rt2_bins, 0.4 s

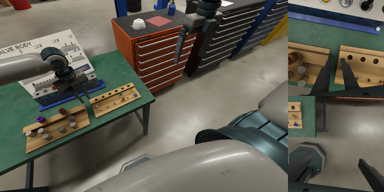R 454 -397 287, 0 0 -100, 0 -100 0, 128. L 577 144 81, 1 0 -100, 43 -90 0, 27. Base. Camera 123 -30 583, 55 -23 -80, -39 -92 0

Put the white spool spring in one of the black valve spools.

0 128 128 128 128 128 128 0 110 108 122 128 128 128 202 128 128 128
